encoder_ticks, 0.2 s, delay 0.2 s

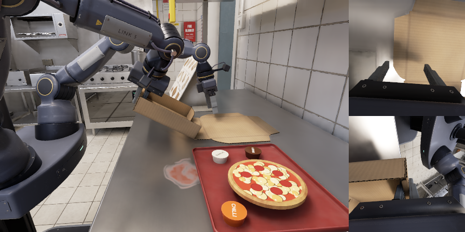R joints -10 39 13 80 10 84 120, 422 -5 1006, -45 44 -78, -87 -1 50, 9. L joints -12 60 -11 44 -9 67 8, 699 137 924, 21 -7 -98, -1 -100 7, 88. Torso joints 469. Base. Camera 511 -633 1170, 4 94 -33, 100 -5 -4
1935,2487,2191,2963,2158,3004,3413,9,1909,2731,1928,2543,1951,2809,2141,88,469,0,0,2048

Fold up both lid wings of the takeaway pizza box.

1932,2373,2195,3316,2064,2532,3325,6,1920,2717,1944,2530,1968,2830,2124,88,470,0,0,2048
